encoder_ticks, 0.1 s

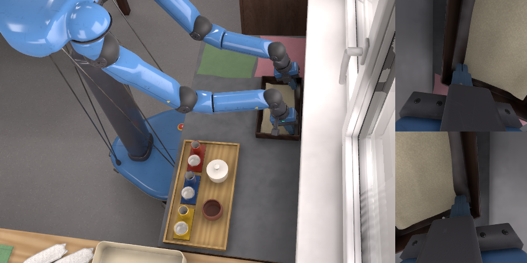R joints -9 29 60 -3 -69 -80, 675 -130 22, 35 0 -94, 94 0 35, 0. L joints -13 31 57 -5 -68 -76, 675 94 23, 35 0 -94, -94 0 -35, 0. Torso joints 641. Base. Camera 647 -1025 1479, -20 50 -84, 98 15 -14
1941,2377,2730,2009,1264,1141,0,1899,2395,2701,1996,1273,1184,0,641,0,0,2048

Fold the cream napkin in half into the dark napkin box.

1940,2369,2765,2009,1238,1141,5,1898,2387,2737,1996,1246,1183,5,641,0,0,2048
